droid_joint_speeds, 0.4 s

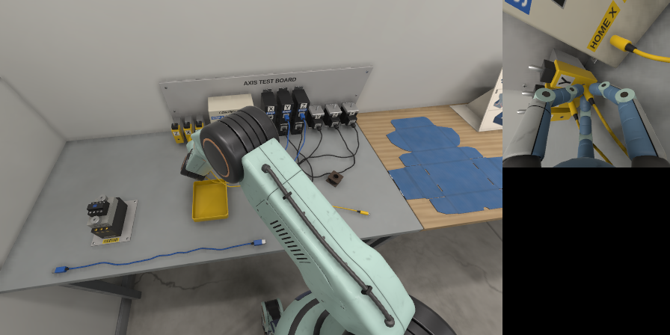R joints -33 58 85 51 -41 149, 677 322 899, 89 1 -45, -45 -1 -89, 10, tips 0 -13 145, 12 7 146, -12 5 145. Torso joints 299. Base. Head -8 54. Camera 43 200 1542, 58 -8 -81, -14 -99 0

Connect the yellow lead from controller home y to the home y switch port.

[-0.01, -0.01, 0.03, -0.01, -0.02, 0.02, 0.82, 0.000, -0.003, -0.002, 0.003, 0.003, 0.000, -0.011, 0.007, 0.003, 0.000, 0.000, 0.000, 0.000, 0.00, 0.00]
